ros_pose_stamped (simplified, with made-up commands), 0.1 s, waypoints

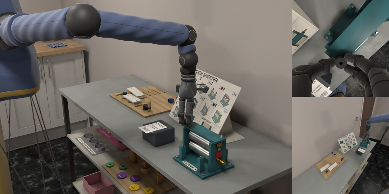R 758 -657 175, 0 0 -100, -58 -81 0, 19, tips 0 -22 176, 15 19 178, -15 20 178. Base. Camera 195 -2004 812, 26 90 -34, 96 -28 -3
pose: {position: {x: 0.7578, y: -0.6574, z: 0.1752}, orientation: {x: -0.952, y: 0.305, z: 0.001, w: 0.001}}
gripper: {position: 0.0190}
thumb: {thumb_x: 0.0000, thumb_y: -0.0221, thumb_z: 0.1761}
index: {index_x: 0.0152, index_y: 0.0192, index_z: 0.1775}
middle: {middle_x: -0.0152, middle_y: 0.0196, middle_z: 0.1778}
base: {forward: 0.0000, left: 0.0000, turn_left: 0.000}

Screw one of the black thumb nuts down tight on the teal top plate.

pose: {position: {x: 0.7586, y: -0.6575, z: 0.1759}, orientation: {x: -0.841, y: 0.541, z: 0.000, w: -0.001}}
gripper: {position: 0.0041}
thumb: {thumb_x: 0.0000, thumb_y: -0.0121, thumb_z: 0.1721}
index: {index_x: 0.0152, index_y: 0.0112, index_z: 0.1745}
middle: {middle_x: -0.0152, middle_y: 0.0106, middle_z: 0.1748}
base: {forward: -0.0001, left: 0.0000, turn_left: -0.001}
